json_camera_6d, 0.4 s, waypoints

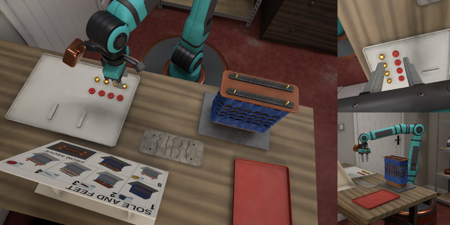R -162 -113 773, -3 41 91, -24 88 -40, 39. Base. Camera 826, 5 -40 -91
{"arm": {"position": [-0.162, -0.113, 0.773], "rotation": [0.970, 0.233, -0.070, -0.241, 0.884, -0.401], "gripper": 0.039}, "base": [0.000, 0.000, 0.000]}

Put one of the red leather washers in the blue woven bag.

{"arm": {"position": [-0.197, -0.076, 0.876], "rotation": [0.968, 0.244, -0.065, -0.249, 0.881, -0.402], "gripper": 0.039}, "base": [0.000, 0.000, 0.000]}
